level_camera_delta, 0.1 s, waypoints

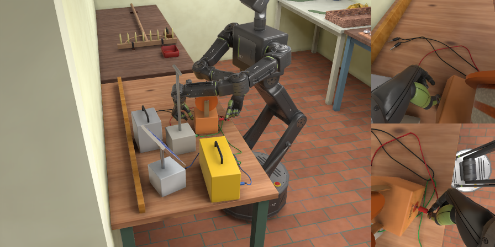R 186 1015 1677, -42 52 -74, -4 81 59, 0, tips 15 40 125, 16 55 126, 7 43 72, -10 40 64, -21 39 58. L -18 1008 1670, 54 84 2, 67 -42 -61, 16, tips 15 -25 124, 15 -68 125, 6 -44 75, -10 -40 66, -21 -39 60. Base. Camera 1891, -2 53 85, 100 3 0

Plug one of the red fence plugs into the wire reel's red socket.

R500500500t507544473i510456470m500500497r500500497l501500498 L500500500500500500501t500500500i500500500m500501500r500500501l500499498
